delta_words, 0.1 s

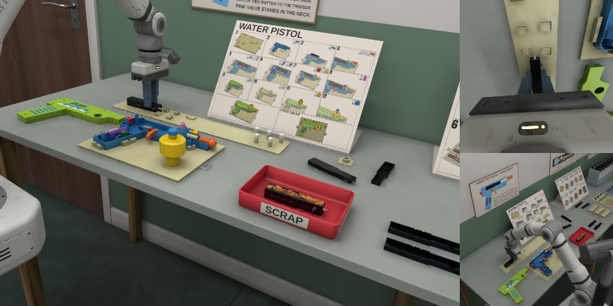R -206 375 1068, 0 100 0, -47 -1 -88, 19. Base. Camera 397, 3 44 90, 100 -8 0

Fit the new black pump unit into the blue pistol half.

R up 18 tipaway 0 close 19 B500500500
